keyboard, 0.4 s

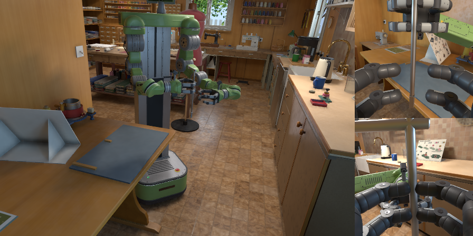R 114 364 1294, 94 0 35, 35 1 -94, 4, tips 18 -11 130, 18 9 129, -18 10 129, -18 -10 130. L 156 445 1323, -86 0 -51, -51 0 86, 30, tips 18 23 131, 18 -23 130, -18 -23 130, -18 23 131. Base. Camera 706, 2 40 92, 100 -5 0

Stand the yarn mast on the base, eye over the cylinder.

R> x4 L> a32 s19 x1
